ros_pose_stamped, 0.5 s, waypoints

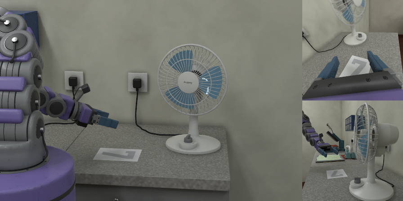R 577 29 139, 71 -59 -37, -65 -76 -4, 87. Base. Camera -923 -821 638, 88 40 -24, 42 -91 0
pose: {position: {x: 0.5773, y: 0.0286, z: 0.1386}, orientation: {x: 0.773, y: -0.299, z: 0.531, w: 0.178}}
gripper: {position: 0.0870}
base: {forward: 0.0000, left: 0.0000, turn_left: 0.000}

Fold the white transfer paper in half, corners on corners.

pose: {position: {x: 0.5974, y: 0.0238, z: 0.1141}, orientation: {x: 0.906, y: -0.075, z: 0.412, w: 0.068}}
gripper: {position: 0.0830}
base: {forward: 0.0001, left: 0.0002, turn_left: 0.000}
